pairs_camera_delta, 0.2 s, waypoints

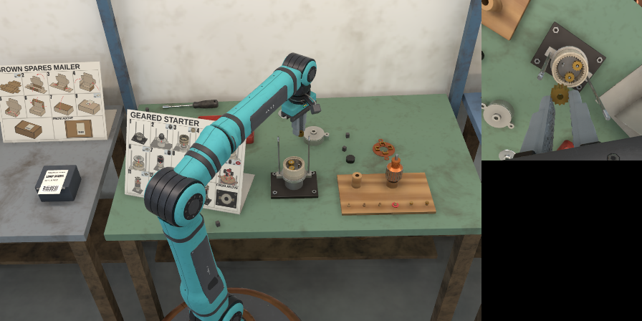R 184 -98 1758, 7 73 68, -71 51 -48, 17. Base. Camera 1391, -7 -73 -68

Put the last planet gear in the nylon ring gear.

position x=-1 y=+49 z=+47 rotation rx=+0.2 ry=-1.1 rz=-0.6 grip=-17 | base forward=+0 left=+0 turn_left=+0.0
